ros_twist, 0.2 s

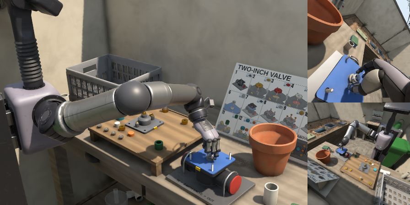R 482 -371 117, 0 1 -100, -4 -100 -1, 20, tips 13 17 105, 13 62 106, 6 37 62, -8 34 55. Base. Camera -179 -1133 768, 47 78 -42, 85 -53 -4

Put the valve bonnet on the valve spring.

twist: {linear: {x: 0.000, y: 0.001, z: 0.026}, angular: {x: 0.00, y: 0.00, z: 0.00}}
gripper: {position: 0.020}
thumb: {thumb_x: 0.000, thumb_y: 0.000, thumb_z: 0.000}
index: {index_x: 0.000, index_y: 0.000, index_z: 0.000}
middle: {middle_x: 0.000, middle_y: 0.000, middle_z: 0.000}
ring: {ring_x: 0.000, ring_y: 0.000, ring_z: 0.000}
cmd_vel: {linear: {x: 0.000, y: 0.000}, angular: {z: 0.00}}
